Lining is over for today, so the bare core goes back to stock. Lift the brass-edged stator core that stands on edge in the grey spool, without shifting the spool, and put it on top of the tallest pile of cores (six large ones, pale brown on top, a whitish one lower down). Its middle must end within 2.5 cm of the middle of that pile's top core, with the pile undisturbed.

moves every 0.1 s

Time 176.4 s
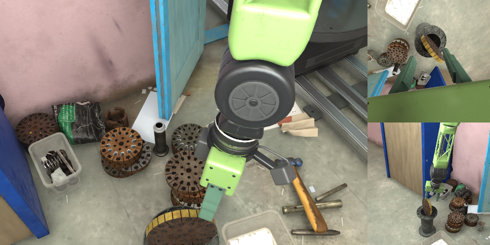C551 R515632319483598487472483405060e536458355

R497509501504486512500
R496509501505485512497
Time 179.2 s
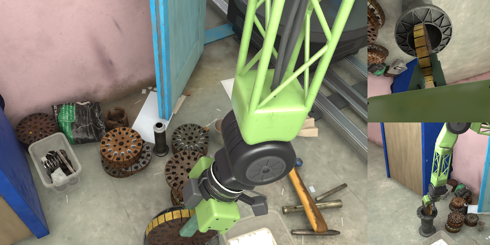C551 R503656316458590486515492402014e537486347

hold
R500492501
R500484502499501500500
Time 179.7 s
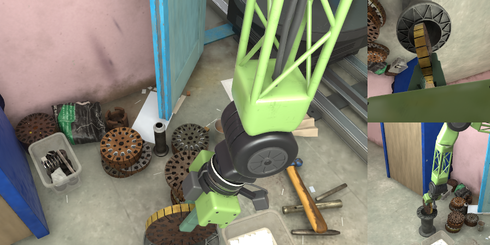C551 R502651317457589485514490401014e538481348

R503469524493503511500
R503477532489505512500
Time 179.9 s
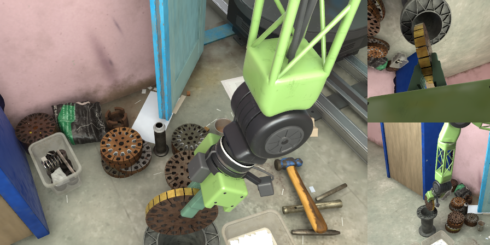C551 R503644322450585482513487402014e540476348

R503489539486505510500
R503496544484504506500
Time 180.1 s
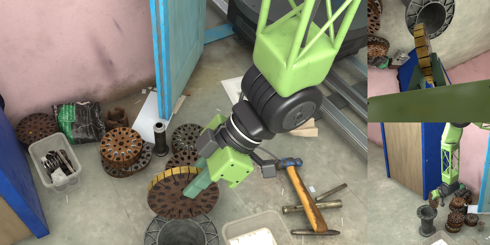C551 R503642329443578475511477403014e540476348

R504503547483504501500
R504508546483505498500
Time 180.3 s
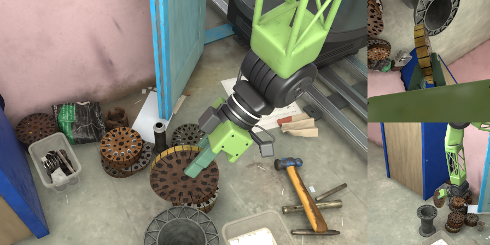C551 R504642339442574467509465407014e536480348

R503514543483505495500
R502518540484506493500
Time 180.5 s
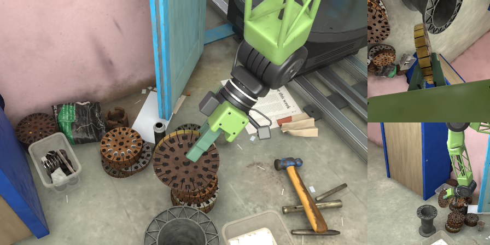C551 R504644346442572462505456410014e530487349

R502520536485506491500
R502522532485506491500
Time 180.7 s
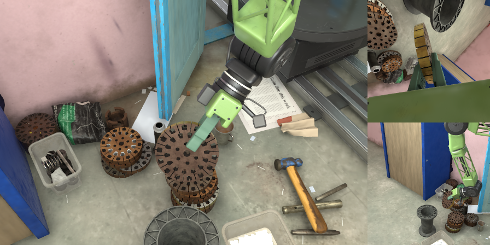C551 R505650356446571454496444417014e523495351

R501524529485506491500
R501527526486507491500
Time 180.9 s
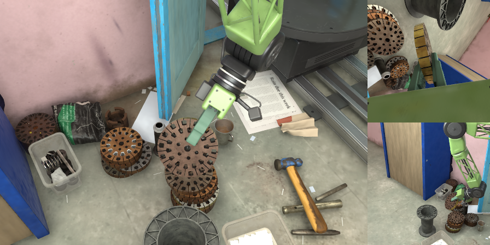C551 R505655362450569449488436424014e516505354

R501530523486507490500
R501533519486506490500
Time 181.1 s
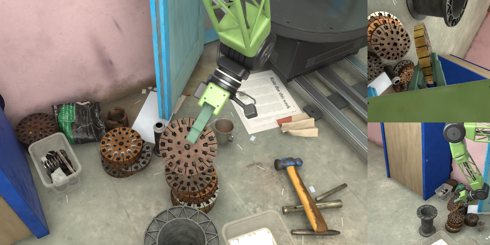C551 R506662367452568444479430432014e510515357

R501532514487505492500
R500530509488504494500
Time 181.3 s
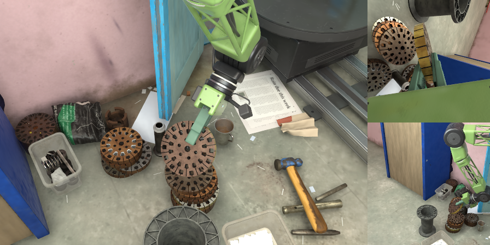C551 R506669370455566440472425440014e505526361

R499524505491503495500
R500518503493502497500
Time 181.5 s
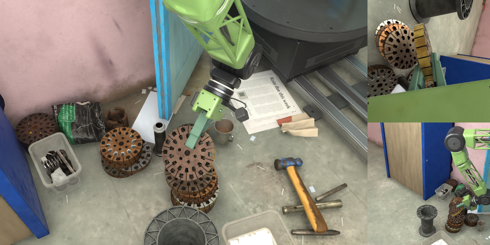C551 R506675371456564436467423446014e502535363

R500508501
R500503502498501500500
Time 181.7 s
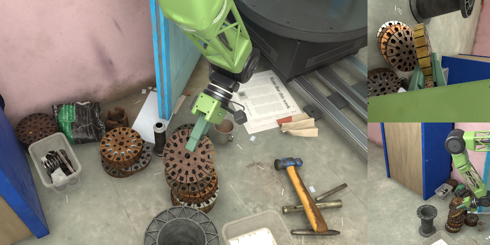C551 R506678371457562435465422448014e501539364

hold
hold
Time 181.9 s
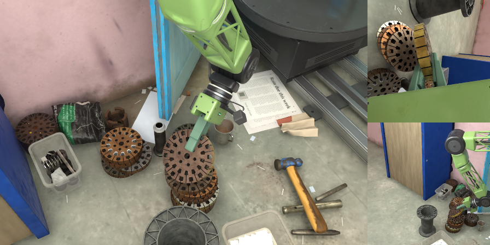C551 R506678371456562435465422449014e501539364

R500502499500500501500
R500507499
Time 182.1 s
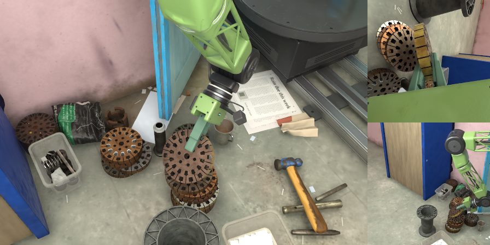C551 R506678371456562435465422449014e501539364

R501509499
R501507500499499501500
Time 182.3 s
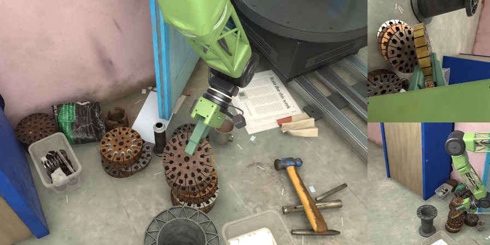C551 R506681370456562435465422448014e502541364

R501505501
R500502501
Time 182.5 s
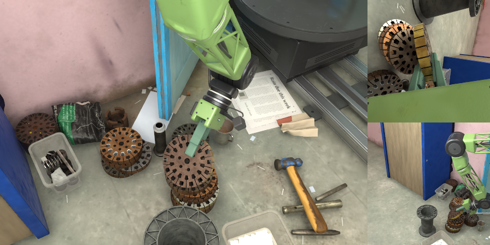C551 R506683371456562435466422448014e502543365

R500500500
R500500499499500501510
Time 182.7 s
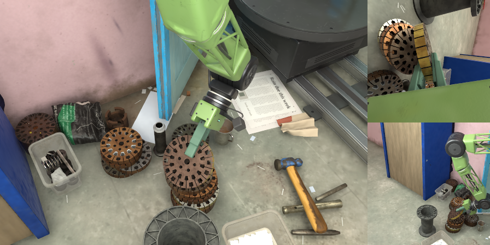C551 R506683371456562435466422448014e502543365

R500500500
hold
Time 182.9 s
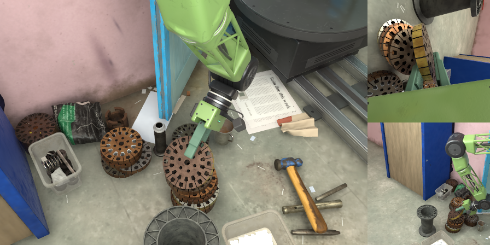C551 R506683370456561434466421449025e502544365

hold
R501500501
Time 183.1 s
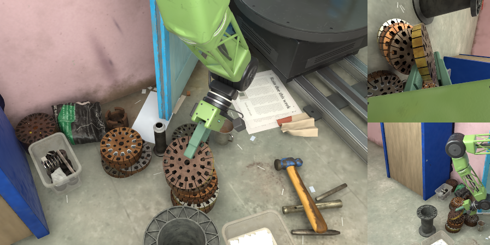C551 R506683370456561434467421449025e502544365

R506502508
R510504515501500499511
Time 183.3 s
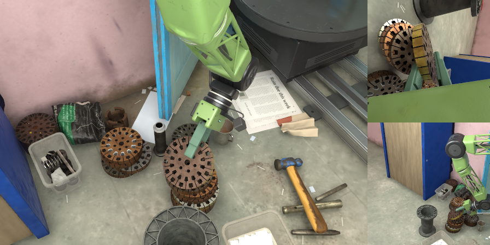C551 R507684372456561434467421449025e502546365

R512506518
R512508517
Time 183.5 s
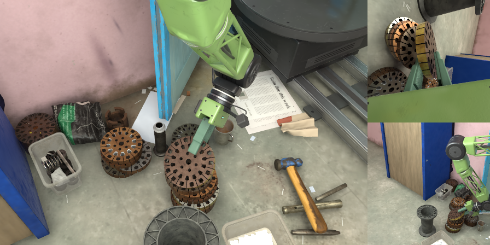C551 R509685375456562435466421449025e502549365

R510511515
R507513511
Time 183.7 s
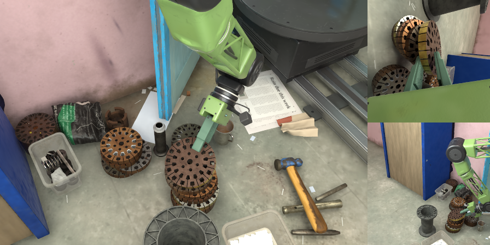C551 R511688379456562435466421448025e503553366

R505513508
R504511506
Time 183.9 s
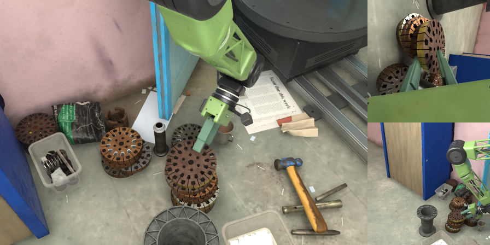C551 R512691380456562435466421448037e503557367

R503509504
R501507501
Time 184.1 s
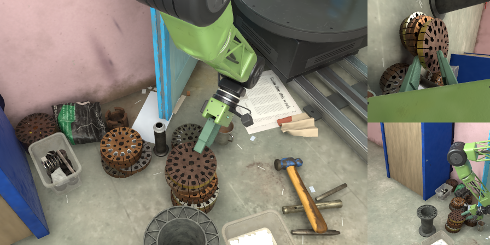C551 R513693381456562435466421448037e504559368

R501504501
R501502501
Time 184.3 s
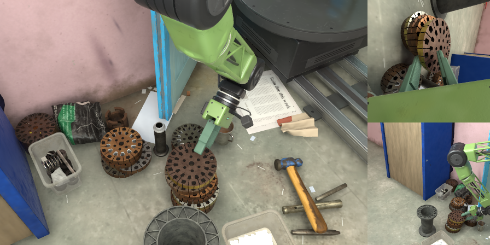C551 R513694381456562435466421448037e504561368

R500501501
hold
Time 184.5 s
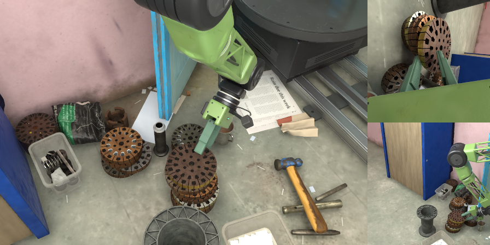C551 R513695382456562435466421448036e504561368

hold
hold
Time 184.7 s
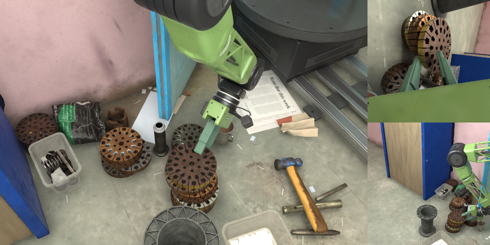C551 R513695382456562435466421448036e504561368

R505495506
R509489512500500500514
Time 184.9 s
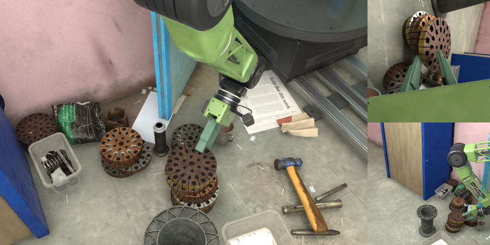C551 R515693383456562435466421448036e504561368

R511480516
R511473516500500500531
